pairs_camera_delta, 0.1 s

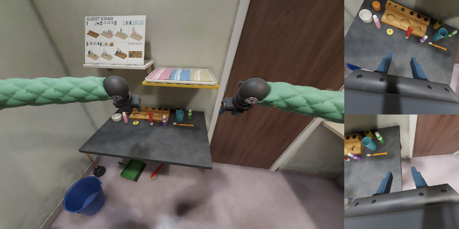R 284 -11 598, 0 34 94, 100 0 0, 51. L -207 -27 622, 0 34 94, 100 0 0, 50. Base. Head 0 34. Camera 606, 0 -82 -57

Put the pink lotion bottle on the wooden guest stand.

R: position x=+0 y=+18 z=+12 | L: position x=+0 y=+17 z=+12 | base forward=+0 left=+0 turn_left=+0.0
